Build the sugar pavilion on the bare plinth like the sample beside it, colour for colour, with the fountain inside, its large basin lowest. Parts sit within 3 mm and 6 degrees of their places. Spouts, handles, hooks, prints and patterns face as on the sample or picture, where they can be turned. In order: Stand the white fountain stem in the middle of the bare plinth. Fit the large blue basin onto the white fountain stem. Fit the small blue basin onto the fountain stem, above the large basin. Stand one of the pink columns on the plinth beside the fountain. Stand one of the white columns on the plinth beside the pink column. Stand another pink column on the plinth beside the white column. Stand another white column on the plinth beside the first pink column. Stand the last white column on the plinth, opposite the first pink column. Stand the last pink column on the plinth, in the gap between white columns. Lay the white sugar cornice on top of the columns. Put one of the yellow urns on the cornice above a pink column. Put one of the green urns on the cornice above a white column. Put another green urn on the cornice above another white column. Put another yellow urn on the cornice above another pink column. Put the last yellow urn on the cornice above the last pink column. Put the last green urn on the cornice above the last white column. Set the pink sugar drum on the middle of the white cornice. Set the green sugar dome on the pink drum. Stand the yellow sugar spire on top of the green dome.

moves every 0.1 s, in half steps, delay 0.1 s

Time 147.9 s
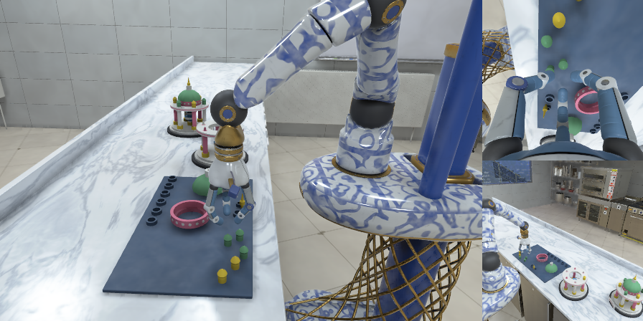C524 R495608406500600500408500539029t500477647i519512646m481511647e558494407

R500518498
hold
hold
hold
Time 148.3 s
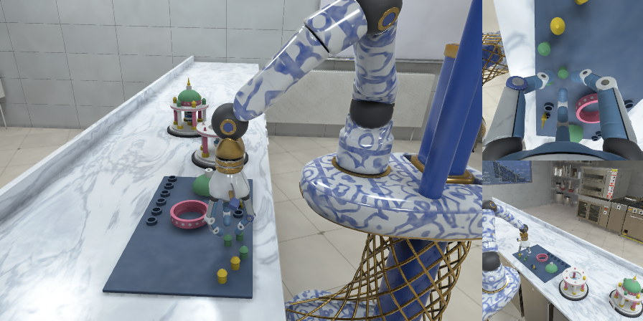C524 R495612406500600500408500539029t500477647i519512646m481511647e557495407

hold
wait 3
R500508500
R500520500500500498500
R498532500
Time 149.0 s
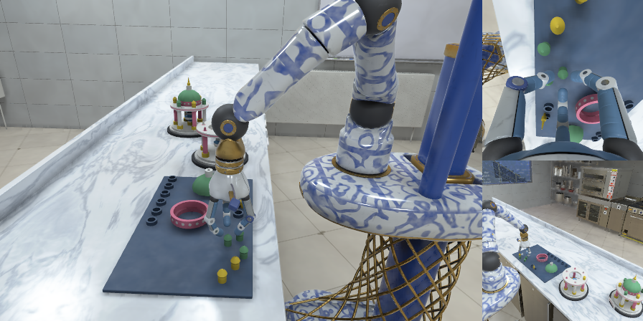C524 R495613406500600500408500539029t500477647i519512646m481511647e556496406

R498536500
R500530500
R502520500
hold
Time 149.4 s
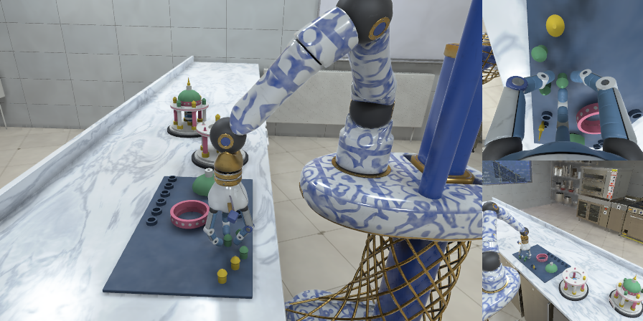C524 R495620406501600500408501539029t500477647i519512646m481511647e553499405

R500502500
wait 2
Rt500503500i498499500m502498500
Rt500505500i496497500m504497500
Rt500505500m504497500
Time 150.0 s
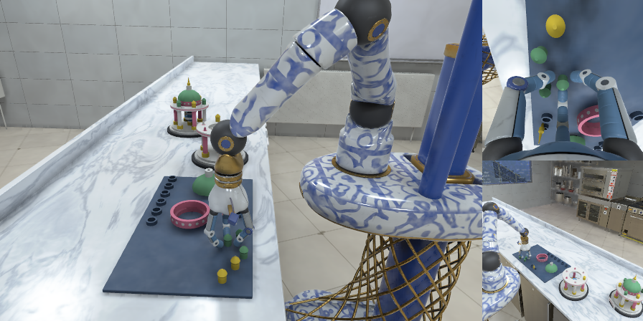C524 R495620406501600499408501539025t500480647i518511646m482510647e553499405

Rt500505500i496497500m505497500
Rt500505500i496498500m505497500
Rt500505500i496498500m505497500
Rt500503500i496498500m503499500
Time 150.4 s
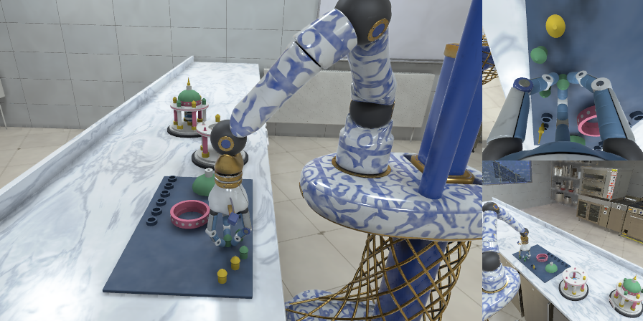C524 R495620406501600499408501539015t500485647i514508647m487507647e553499405

Rt500502498i497498498m504498497
Rt500504497i494497496m507496496
Rm506496496
hold
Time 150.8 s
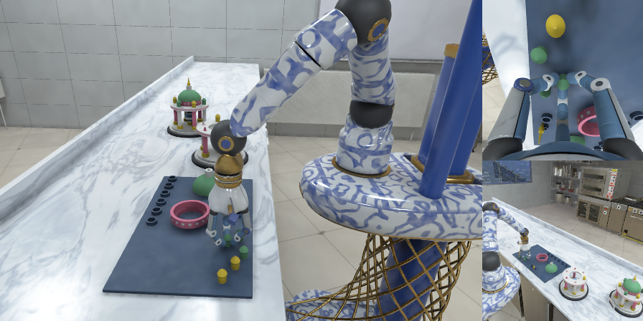C524 R495620406501600499408501539013t500486646i513507646m488507647e553499405

Ri495497498
hold
R500498500
R500488502
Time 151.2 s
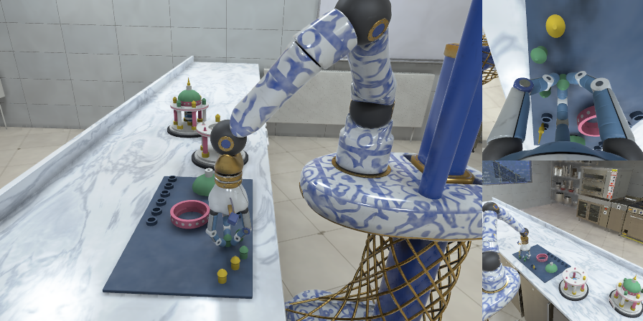C524 R495620406501600500408501539013t500486646i513507646m488507646e553499405

R499472504
R502452516e520476513
R502436533
R502440561
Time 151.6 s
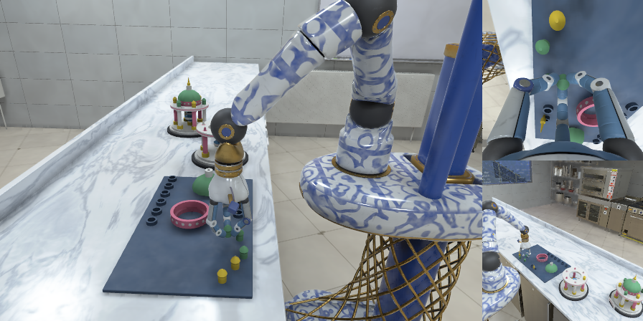C524 R495611409500600499408501538013t500486646i513507646m488507646e557494408

R502456587
R500468601
R500474605
R501478607e488480543
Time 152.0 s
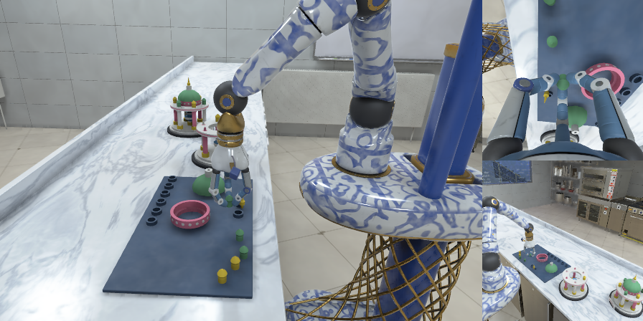C524 R496603429500600499408501538013t500486646i513507646m488507646e556486420

R501480607e489484539
R502480605
R501478607
R501478607
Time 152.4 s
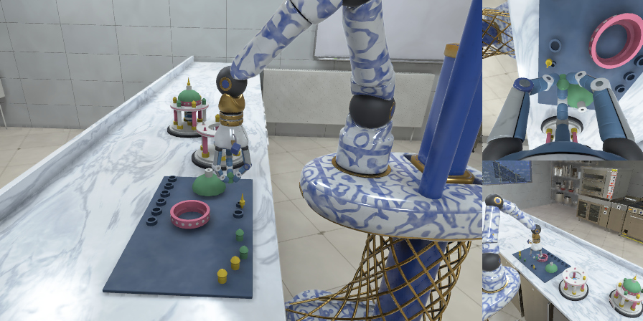C524 R496598452500600499408501538013t500486646i513507646m488507646e554482429

R502478605
R502478605
R502478605e479500535
R502478605
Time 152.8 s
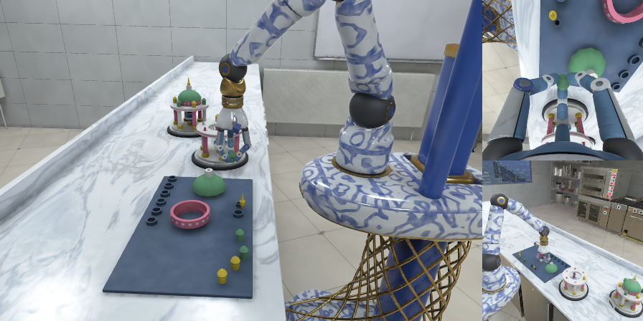C524 R497594474500600499408501538013t500486646i513507646m488507646e550481439

R502478605m505498498
R501478607
R501480607
R502478605
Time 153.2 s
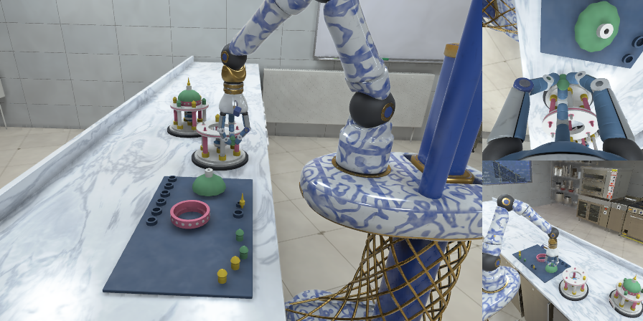C524 R497589497500600499408501538013t500486646i513507646m488507646e545482448

R502478605e466518542
R502478605
R500478607
R501478607
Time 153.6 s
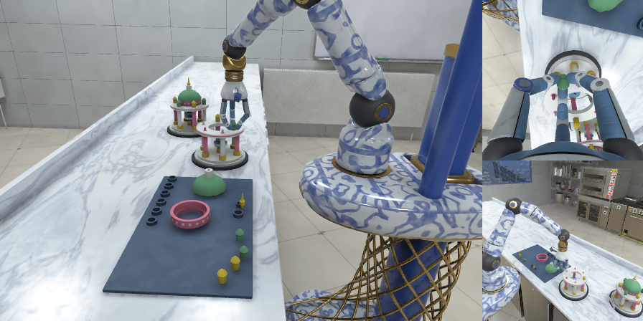C524 R497584519501600499408501538013t500486646i513507646m488507646e538486459

R502480605
R501482599
R502486589e473530553
R501506567502502500500e476530541
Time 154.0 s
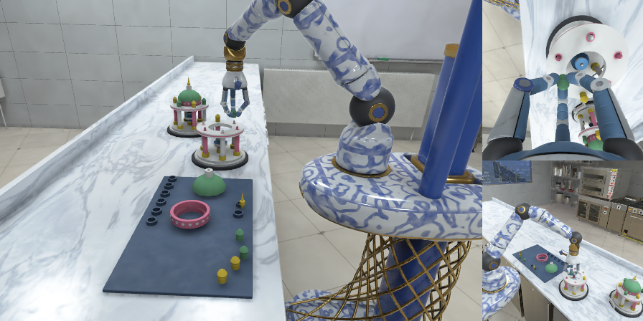C524 R498581540501600499408501538013t500486646i513507646m488507646e532491472

R500524544
R499528522
R501520506
R500510498
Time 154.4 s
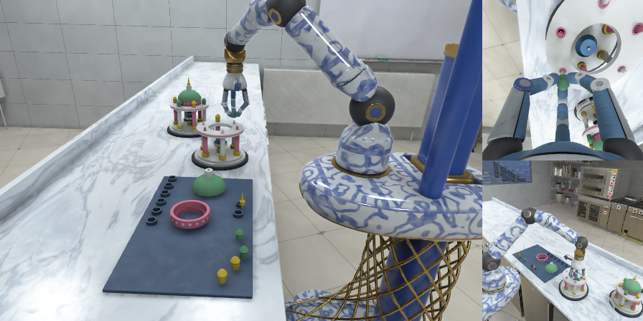C524 R498586546501600499408501539013t500486646i513507646m488507646e529495476

hold
hold
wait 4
R500502500m505496498
R500506500500500498500
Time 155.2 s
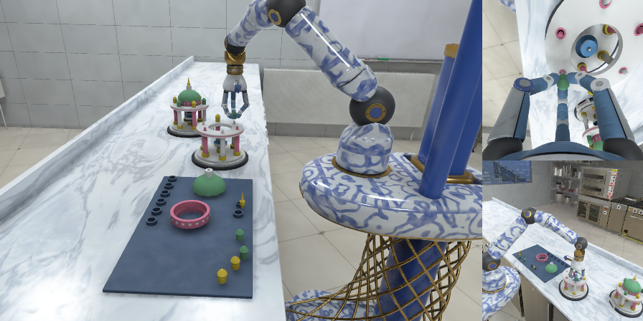C524 R498586546500600500408501539013t500486646i513507646m488507647e529495476

R502508500t500503499i495497498m504497498
R500508500
R500508500
R500508500
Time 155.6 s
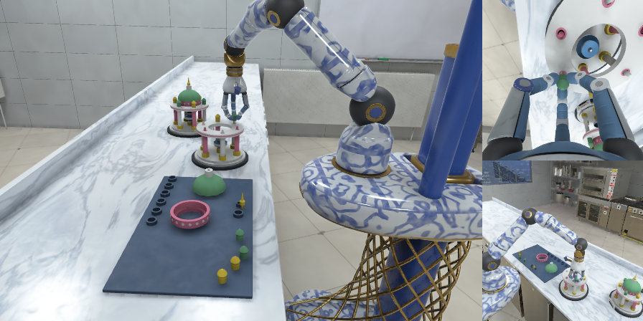C524 R498588546501600500408501539013t500485646i513507646m487506647e528496476

R502508500
R502506500
R500508500
R500508500t500503499i497498498m504498498
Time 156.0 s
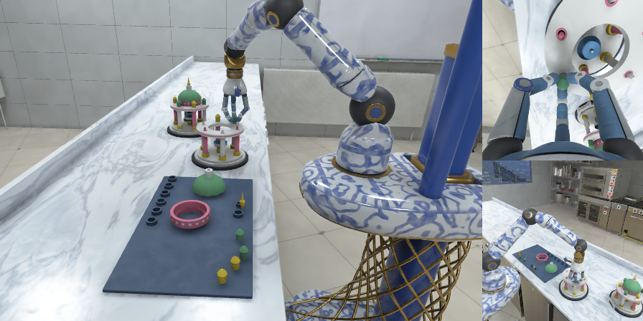C524 R498590546501600500408501539013t500485646i513507646m487506647e528497477

R500506500
R500504500
R500504500i496498498
R500502500
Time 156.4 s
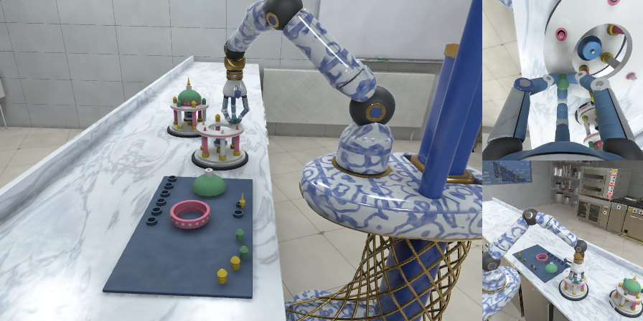C524 R498591546501600500408501539013t500485647i513507646m488506647e528497477

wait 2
Rt500502499i498499499m502499499
Rt500501500i499500500m501500500
Rt500499500i501500500m499500500
Rt500498500i502501500m498501500
Rt500497500i502501500m498501500
Rt500497500i503502500m497502500
Rt500494500i505503500m494504500
Ri503502500
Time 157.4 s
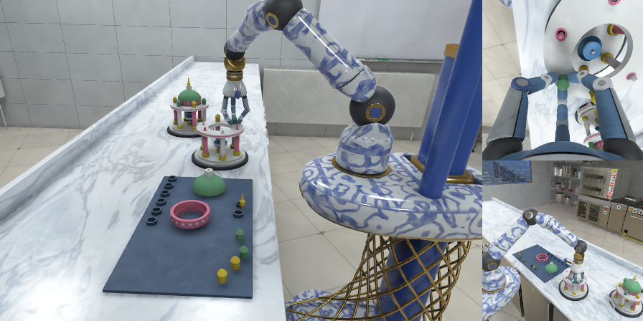C524 R498591546501600500408501539023t500480647i517509646m484509647e528497477

Ri502502500
Rm499501500
R500492500
R500480500
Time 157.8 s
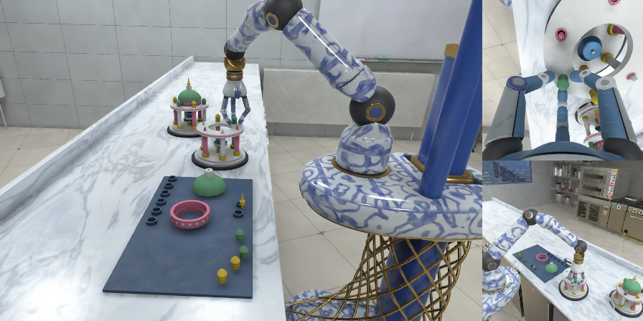C524 R498591546501600500408501539029t500477647i519511646m480511647e528497477

R499462490
R502440474
R503446446e525464451
R503476416500498498500
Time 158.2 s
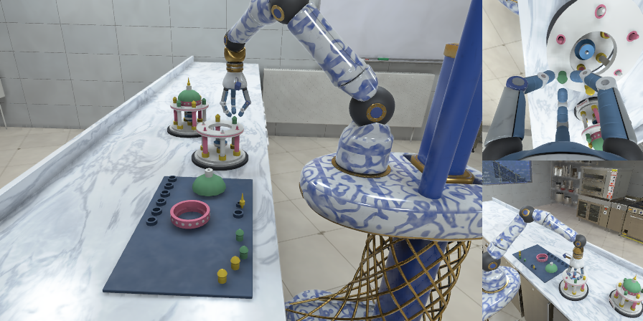C524 R499581541501600500408501539029t500477647i519511646m480511647e532491471

R502504395
R503518389
R505522390500500500500
R505522392
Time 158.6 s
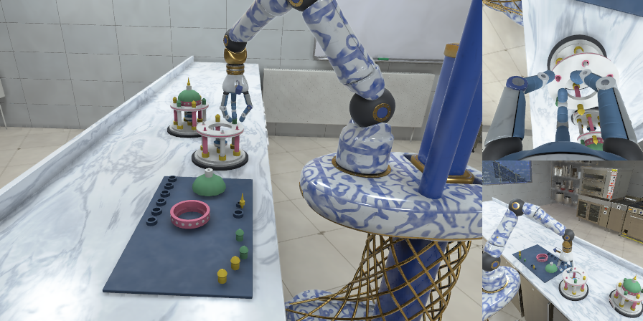C524 R499583518501600501408501538029t500477647i519511646m480511647e540484457

R503522391498498500500e536482446
R503522391e533486450
R503522389e535486454
R505522390e534488458
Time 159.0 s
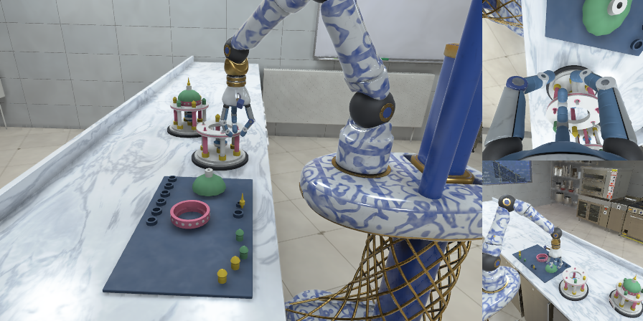C524 R500588495501600501407501538029t500477647i519511646m480511647e548480446

R505522392e532492460
R503522391e529494462
R503522391e527496461
R503522389498498502500e524500461
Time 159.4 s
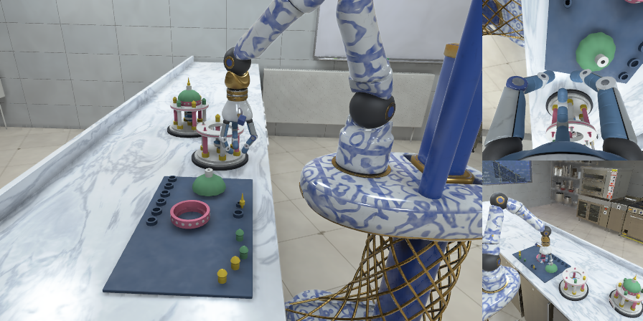C524 R500593471502600501407501538029t500477647i519511646m480511647e554479438

R505522390
R505522392
R503522391
R503522391
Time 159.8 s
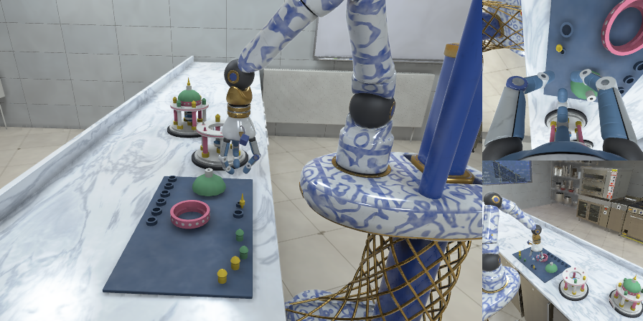C524 R501598448501600500407501537029t500477647i519511646m480511647e558480429

R503522389500498500500
R503520389e515520448
R502520393e513524447
R504522400e510524453
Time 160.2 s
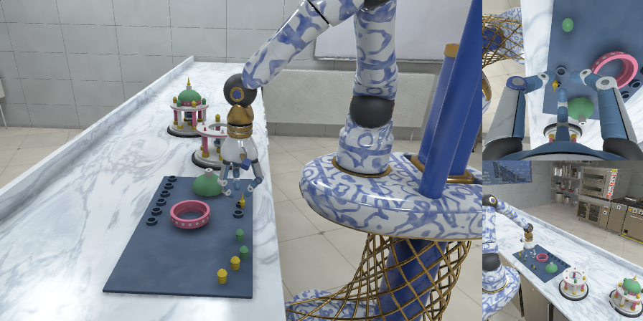C524 R501602425501600501407501536029t500477647i519511646m480511647e561485418

R503528416e503524460
R502534440e494526467
R501536466e489522478
R500528488e487514488
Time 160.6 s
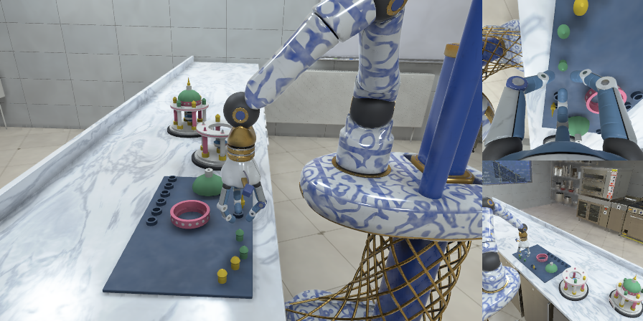C524 R502609411501600501407501536029t500477647i519511646m480511647e561490410

R500516498498498502500e490508497
R500506500e496502499
hold
hold
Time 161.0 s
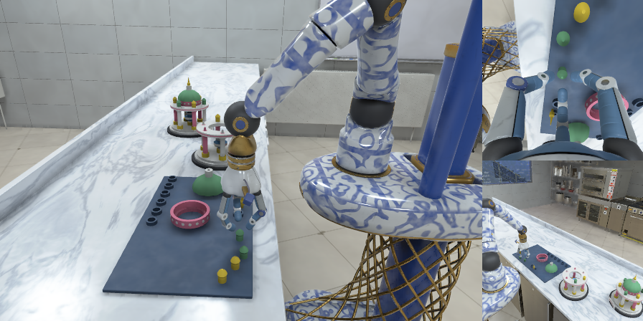C524 R502611410501600500407501535029t500477647i519511646m480511647e560491409

hold
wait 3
R502510502
R502520502
R502530502
